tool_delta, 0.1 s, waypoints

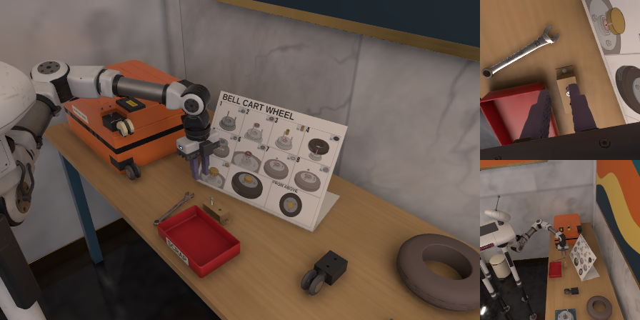R -114 624 889, 0 100 0, 74 0 67, 24. Base. Camera 745, 0 55 84, 100 0 0

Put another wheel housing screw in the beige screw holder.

R556488469500499501500 B500500500
